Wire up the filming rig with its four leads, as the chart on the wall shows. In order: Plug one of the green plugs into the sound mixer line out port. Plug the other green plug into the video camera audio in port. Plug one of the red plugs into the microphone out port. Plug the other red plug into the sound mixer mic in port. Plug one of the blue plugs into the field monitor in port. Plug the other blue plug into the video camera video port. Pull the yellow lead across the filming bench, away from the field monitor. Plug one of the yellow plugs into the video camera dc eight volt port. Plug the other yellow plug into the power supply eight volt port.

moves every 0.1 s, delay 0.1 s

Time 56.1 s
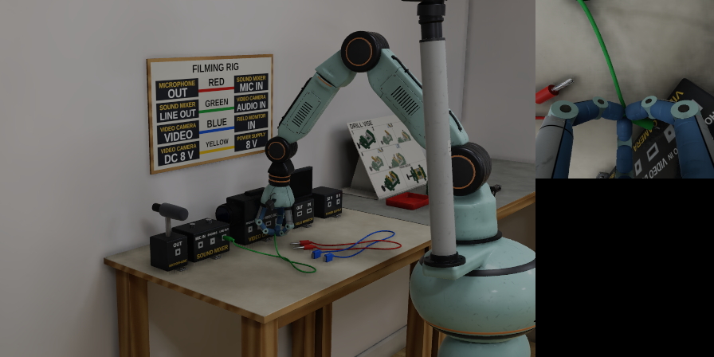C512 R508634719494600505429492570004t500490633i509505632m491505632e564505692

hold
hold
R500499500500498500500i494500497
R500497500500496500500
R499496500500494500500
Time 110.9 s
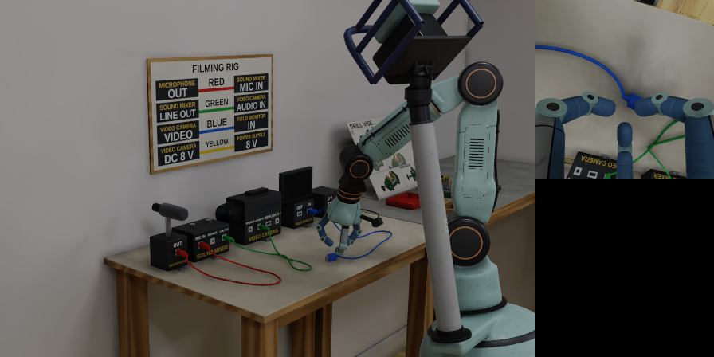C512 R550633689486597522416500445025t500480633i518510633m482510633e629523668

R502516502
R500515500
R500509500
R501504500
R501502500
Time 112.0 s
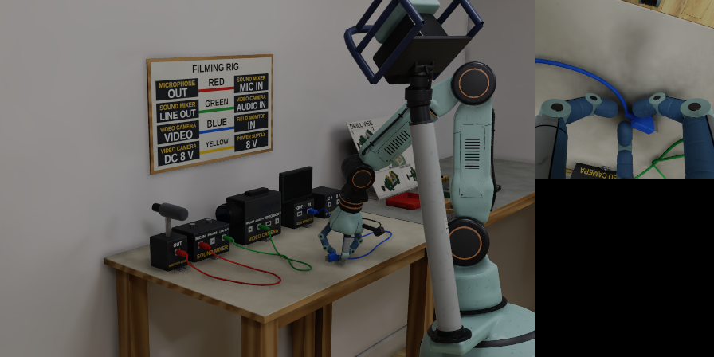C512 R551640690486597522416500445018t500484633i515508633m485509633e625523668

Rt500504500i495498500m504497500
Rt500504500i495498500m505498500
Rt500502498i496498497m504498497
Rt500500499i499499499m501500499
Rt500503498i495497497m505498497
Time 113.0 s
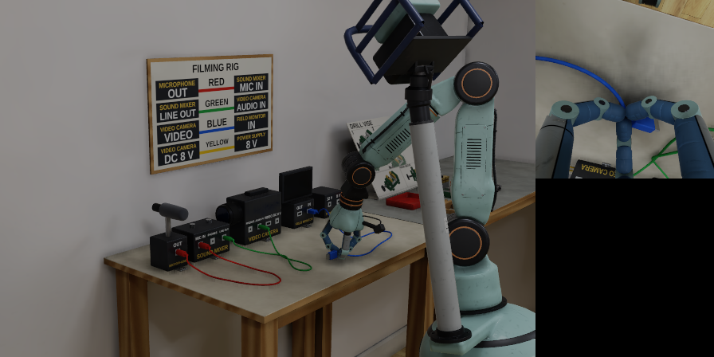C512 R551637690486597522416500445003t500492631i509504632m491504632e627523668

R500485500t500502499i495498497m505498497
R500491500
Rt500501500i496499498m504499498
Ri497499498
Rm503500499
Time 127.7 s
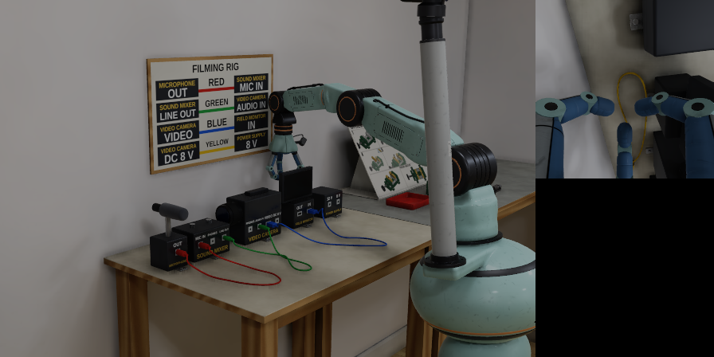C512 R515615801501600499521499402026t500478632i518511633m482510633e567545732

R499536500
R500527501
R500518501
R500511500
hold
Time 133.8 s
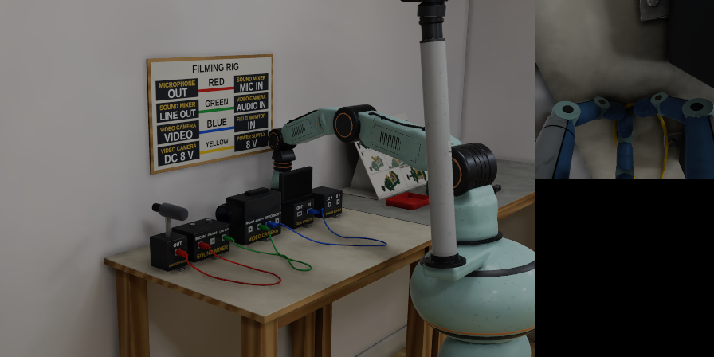C512 R514641801500600500519500402005t500492634i514508631m494504634e565556734

Ri488493491
Rt500515488i491495494m521487481
hold
R500503500
Rt500515488
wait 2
R500500499t500515488
R500496499
R500491500i491495493m522487480
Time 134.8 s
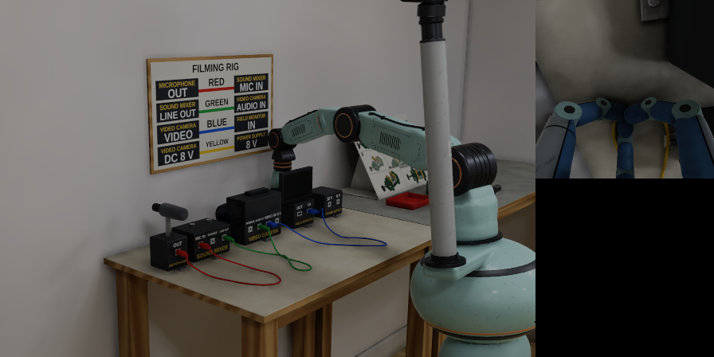C512 R514641801500600500519500402000t500493634i508504628m494504634e565556734

R500487500t500516487i490495492
R500485500m522486479
R500484500
R500489500i490494492
hold
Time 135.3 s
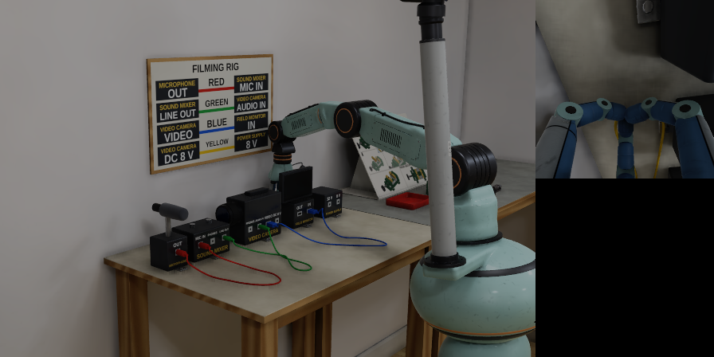C512 R514634801500600500519500402000t500494635i508504628m495505635e566552734

hold
R500495499
R500487499
R498475496
R495466491
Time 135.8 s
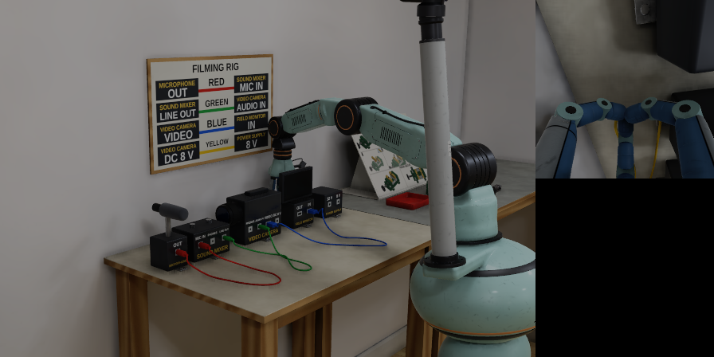C512 R514631801500600500519500402000t500494635i508504629m495505635e566550733

R490461484
R485457477
R481459472501499501500
R479463469502499504500
R477465468504499506500
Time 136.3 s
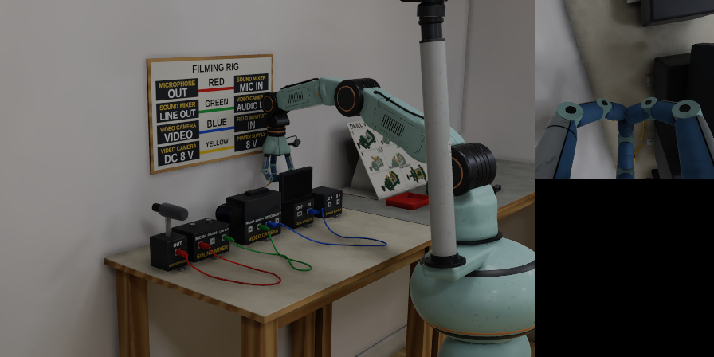C512 R508609791499600501519501402000t500494635i508504629m495505635e565535726

R475466467504499508500
R473467468505499509500
R471468470505499510500
R468468471505499510500
R468471473505500510500
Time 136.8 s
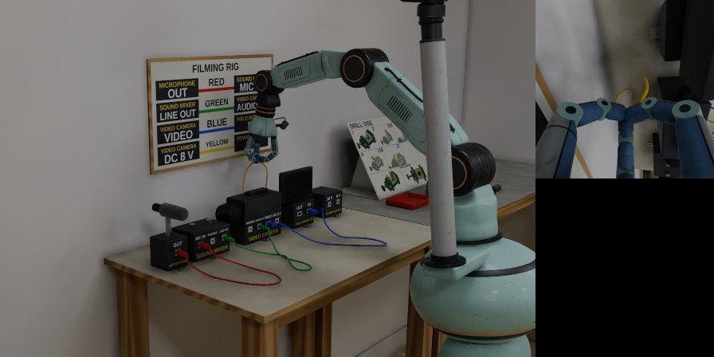C512 R493591774483598510520513403000t500494635i508504629m495505635e567514710

R466470472506500511500
R466470472506500511500
R467471473505500511500
R467471474504500511500t500516487m522485479
R469468476504501509500
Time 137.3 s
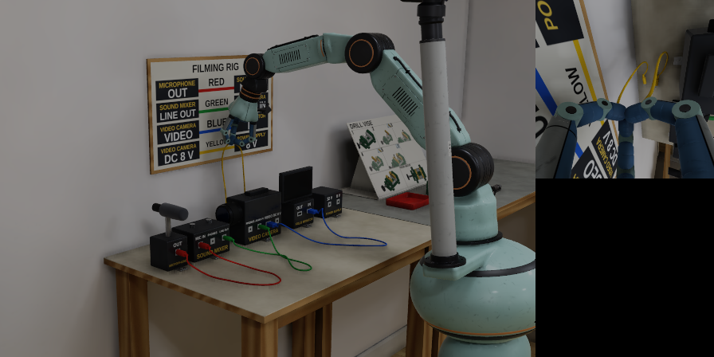C512 R474574759464591520516527405000t500494634i508504629m495505635e568505698

R472463478504501509500i489494491
R478461482503501508500t500516486m522485478
R484459487503501506500
R491462493501500504500i488494491
R496467497
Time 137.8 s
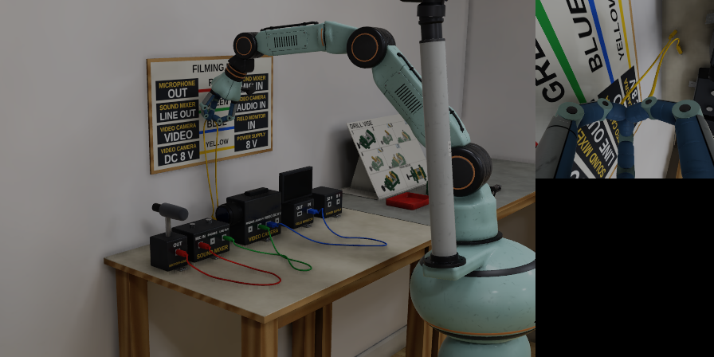C512 R461555749452584526510535407000t500494635i508504629m495505636e568502691

R498474499500500500500
R499479500
R500486500
R500492500i488494490
R500497500
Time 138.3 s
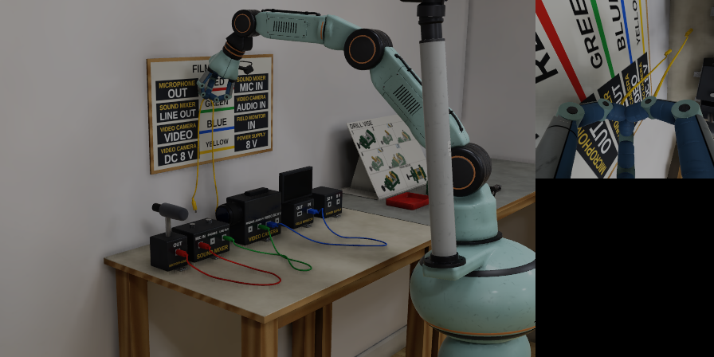C512 R459539747451583527509536407000t500495634i509504630m496505636e566503691

R500499500
hold
hold
hold
hold
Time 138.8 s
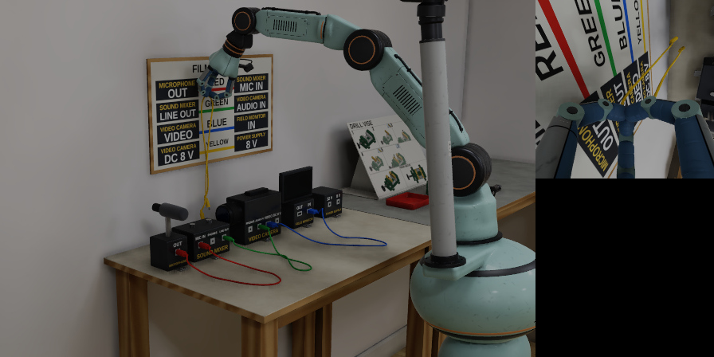C512 R459538747451583527509536407000t500495634i509503630m496505636e566504692

hold
hold
hold
hold
hold
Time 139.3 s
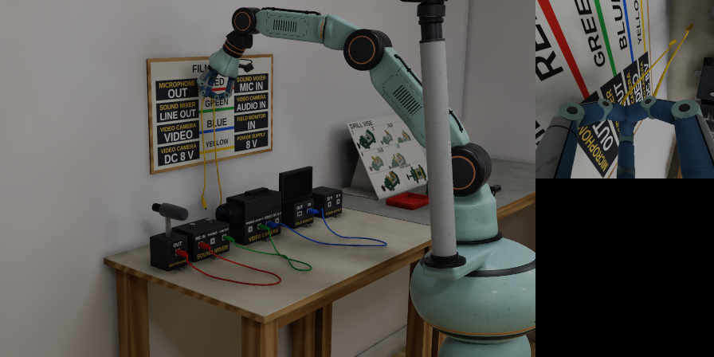C512 R459538747451583527509536407000t500495634i509503630m496505636e566504692

R501500500
R502497499
R503494497
R503488496
R504482496
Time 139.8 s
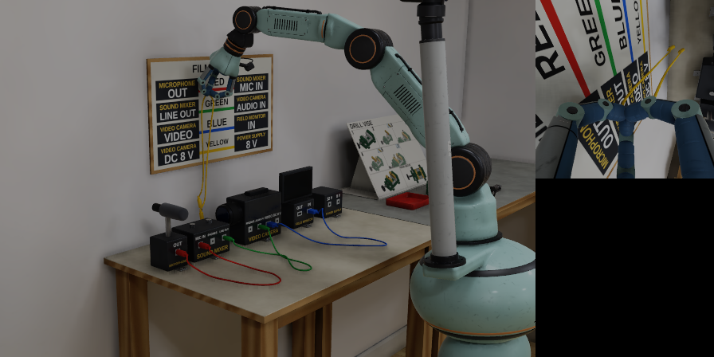C512 R459537747451583527509536407000t500495634i509503630m496505636e566503691

R507476495
R509470492
R513464489
R515462487
R519462484
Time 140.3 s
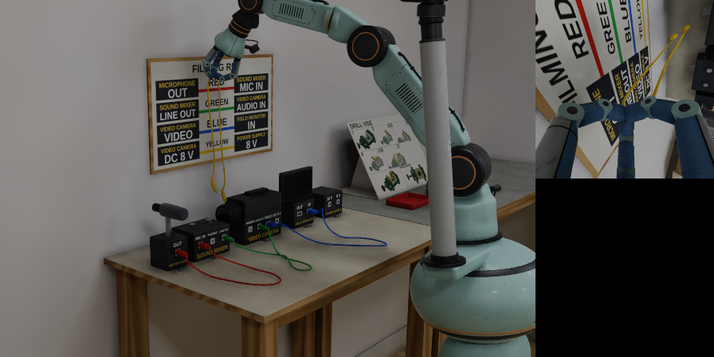C512 R463525744451583527509536407000t500495634i509503630m496505636e568501690

R522465481
R524471478
R527476476
R531483478
R534489481
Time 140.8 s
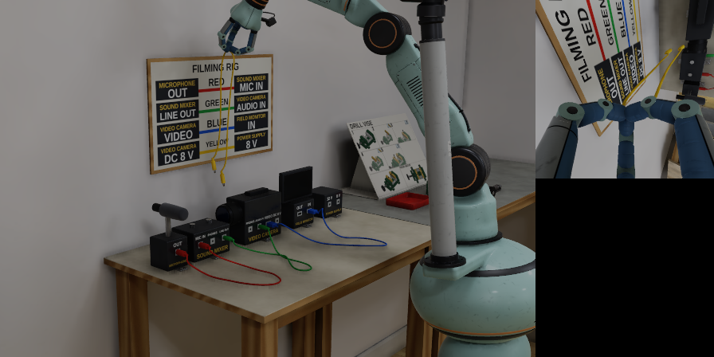C512 R476505732451583527509536407000t500495634i509503630m496505636e578493683

R537495485
R539500488
R542504492
R543507497499501498500
R544509503499502497500
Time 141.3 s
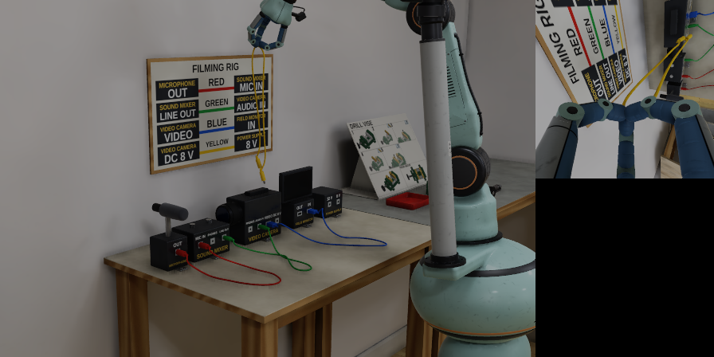C512 R497503724450582527509536407000t500495634i509503630m496505636e602482673

R544510508498503496500
R545512514498503495500
R545513519498503495500
R546514524498503495500
R547514529498504495500
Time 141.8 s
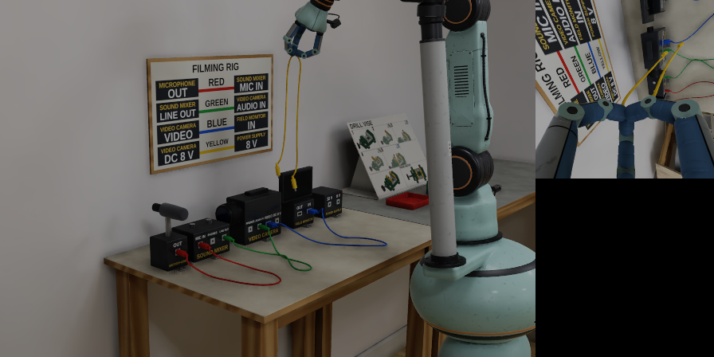C512 R522509730457586527507533406000t500495634i509503630m496505636e617479665

R547514531498504495500
R547515531497504495500
R547515531497505495500
R546514531497505494500
R545514530497505494500
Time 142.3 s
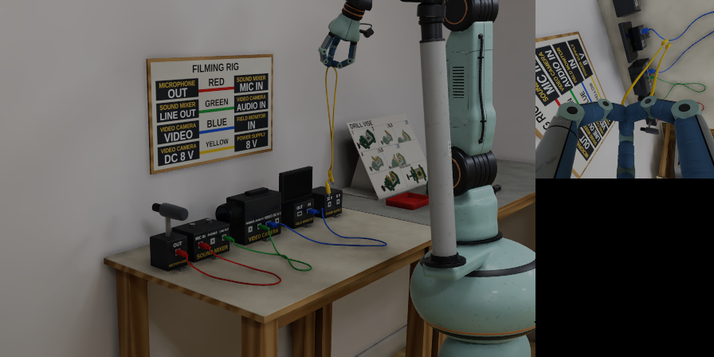C512 R548517747465590525502527404000t500495634i509503630m496505636e618479660

R544515529497505494500
R540517525497505495500
R536520521497506494500
R528523515496506494500
R522527511496505495500
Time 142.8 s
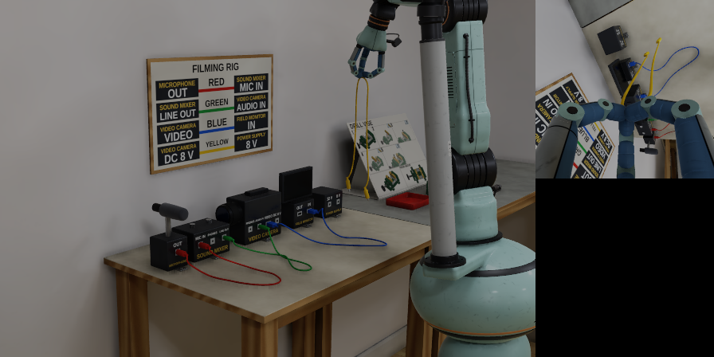C512 R572526761476595522495521402000t500495634i509503630m496505636e613480665

R516531506496505495500
R511535501496506495500
R504538496496505496500
R499542491496505496500
R493543486496505496500
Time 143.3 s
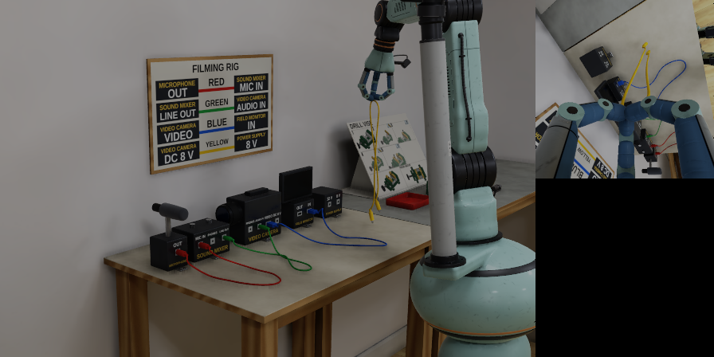C512 R580542763485598516487514402000t500495634i509503630m496505636e612480669

R486544481496505496500
R481544477496505497500
R477546474496505497500
R475545472496505497500
R475544472496505498500
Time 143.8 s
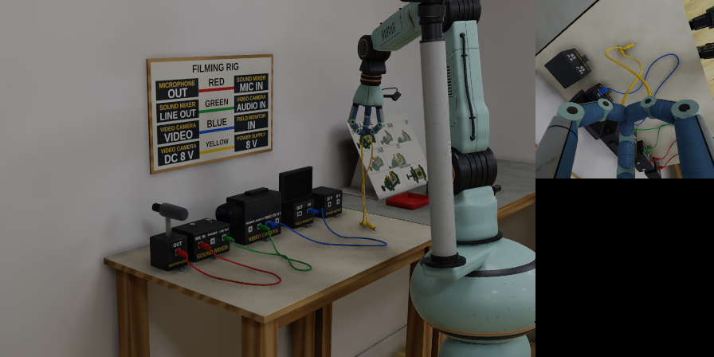C512 R572569752494599509478507403000t500495634i509503630m496505636e611480671

R475543473496504498500
R474545472496504498500
R475543472497504499500
R475544472497503499500
R475544472
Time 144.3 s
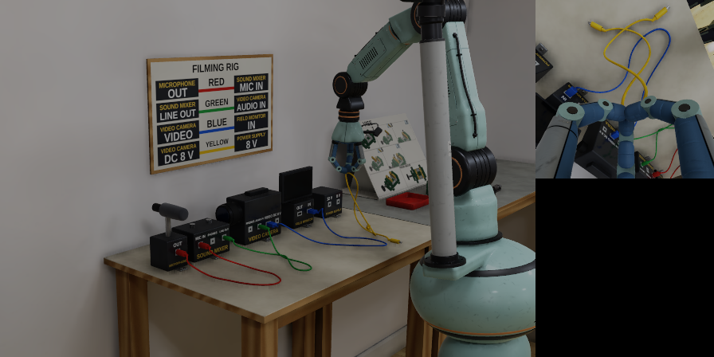C512 R558594736500600502470502405000t500495634i509503630m496505636e604482678

R475545472498501500500
R476545473
R477544474
R479540477
R481538479
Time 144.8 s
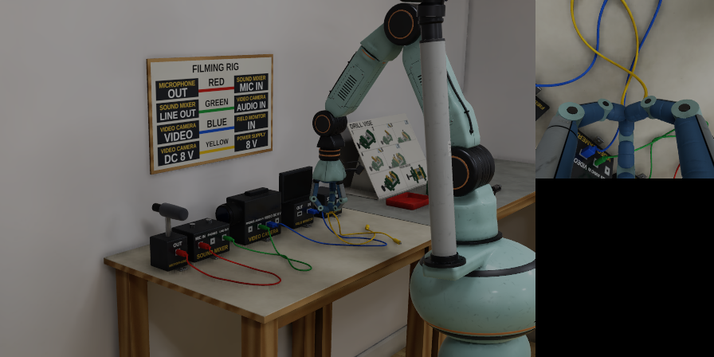C512 R545619720501600500468500405000t500495634i509503630m496505636e588489687

R483534481
R485528483500500501500
R488522486
R490517488
R491512490
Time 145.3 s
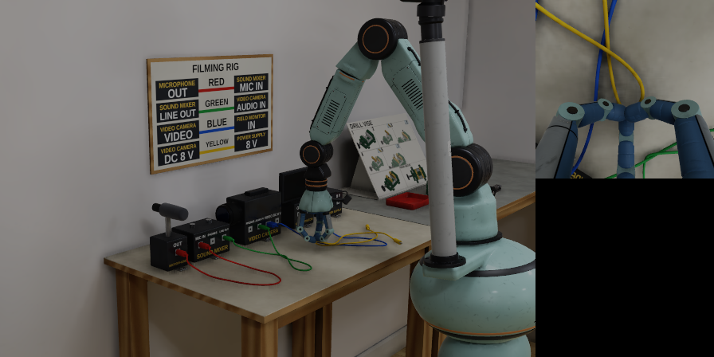C512 R536636710501600500468500405000t500495634i508504629m496505636e574498691

R493507493
R495503495
hold
R499500499
hold
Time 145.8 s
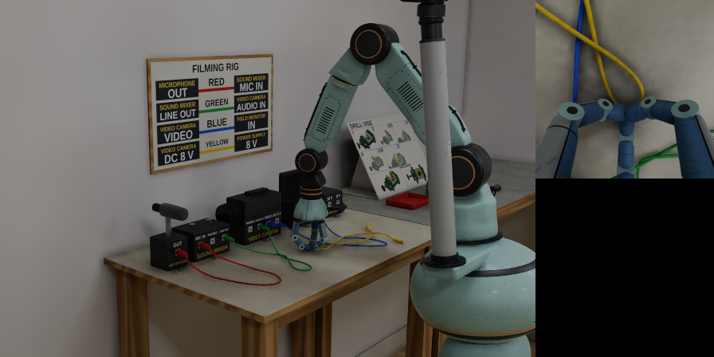C512 R533640707501600500468500405000t500495634i508504629m496505636e570500690

hold
hold
R500502500
R500503500t500515487m521486478
R500503500t500508491i493498494m513490485
Rt500493498i503504500m497499494
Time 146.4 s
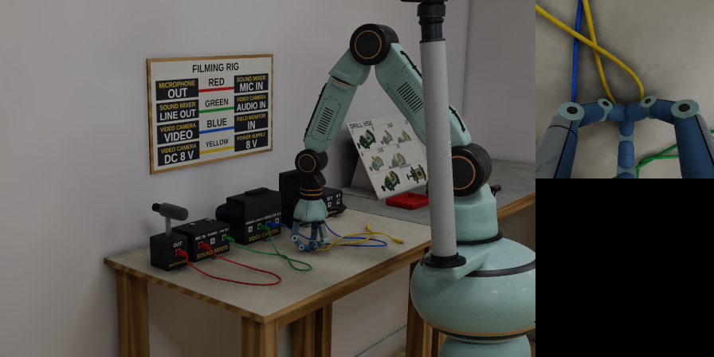C512 R533641706500600500468500405000t500495634i509503629m496505636e569500690

Rt500483499i511508503m485506497
Rt500481502i511508504m483508499
Rt500484501m487507501
Rt500489501m494503501
Rt500492501
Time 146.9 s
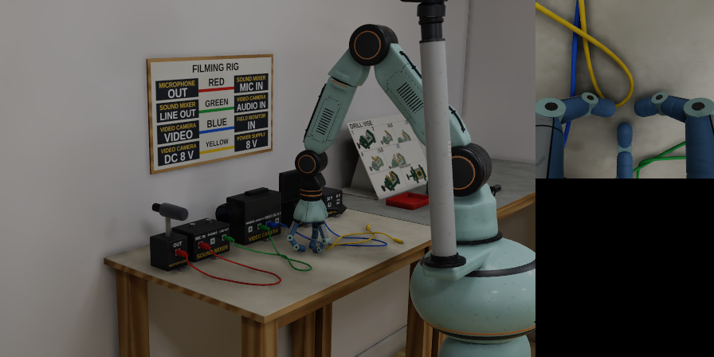C512 R533641706500600500468500405028t500478632i519511632m481511632e569501691

hold
Rt500498501
hold
Rt500501501
R500499500
R500491500t500502501
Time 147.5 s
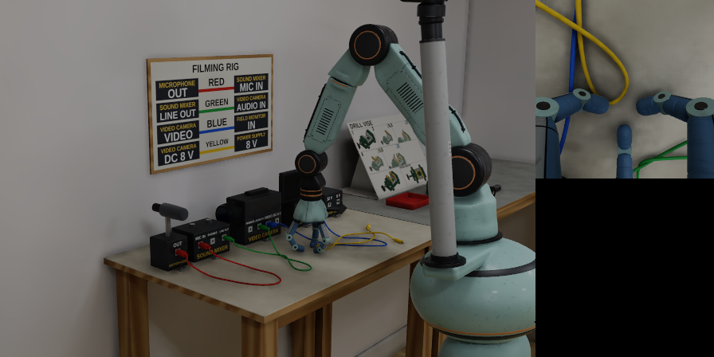C512 R533641706500600500468500405034t500472632i520511632m479511633e569501691

R500482500t500503501
R500474500t500503500
R500468500
R500464500
R500465500t500501500
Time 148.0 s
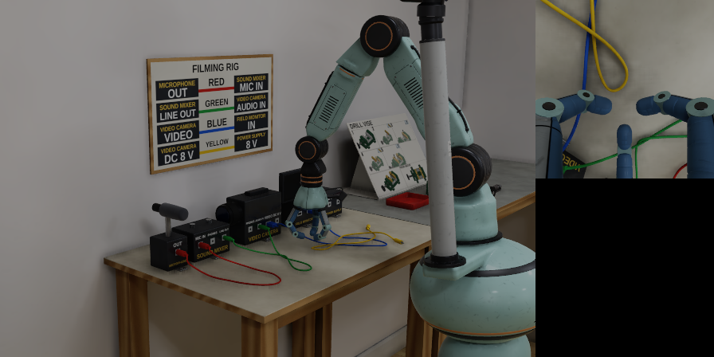C512 R533630707500600500468500405031t500476633i520511632m479511633e577495687

R500478499
hold
hold
hold
R504499502500507500500t500501500i499500500m501500500
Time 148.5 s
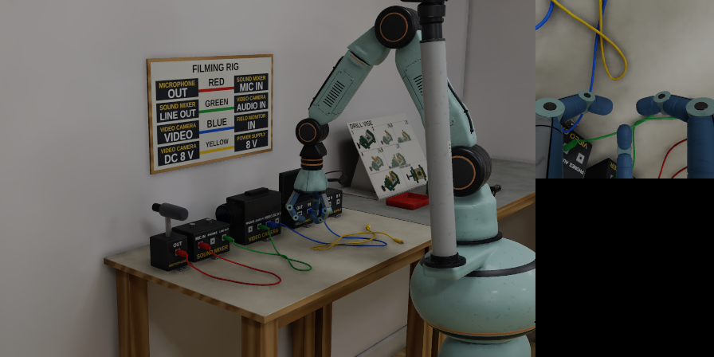C512 R532620706500600500468500405031t500476633i520511632m479511633e583490683

R510498503500515500500t500504498i495498498m505498498
R517498505499528501500t500503500i497499500m503499500
R521497507499540501500t500505498i494496497m506496497
R523497508499546501500t500499501i501500501m500500501
R521498507499547500500t500504498i495497497m506497497
